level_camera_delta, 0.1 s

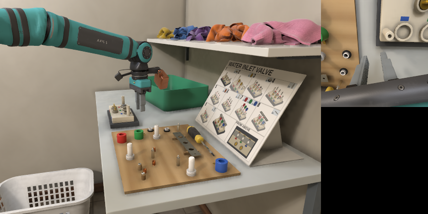R -84 290 987, 0 100 0, -49 0 87, 26. Camera 376, 0 28 96, 100 1 0

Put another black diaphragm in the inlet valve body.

R530513449500523500500
